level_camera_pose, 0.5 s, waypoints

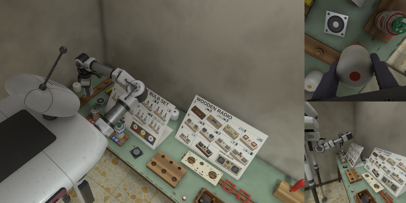R -313 1027 991, 1 100 0, 11 0 -99, 50. Base. Camera 1199, 5 74 67, 100 -7 0
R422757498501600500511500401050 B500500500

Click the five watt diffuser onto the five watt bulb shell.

R428756471500600499537499407040
